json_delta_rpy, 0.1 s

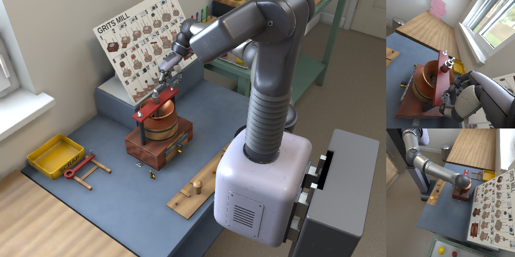R 482 -423 986, -16 12 -98, 65 76 -1, 7, tips 14 25 91, 15 51 92, 5 37 53, -9 36 47. Base. Camera -55 506 1795, 32 -65 -69, -90 -44 -1

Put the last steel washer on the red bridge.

{"arm": {"position": {"x": -0.1, "y": -0.1, "z": -1.1}, "rotation": {"roll": -0.3, "pitch": 0.1, "yaw": 0.0}, "grip": 0.00}}
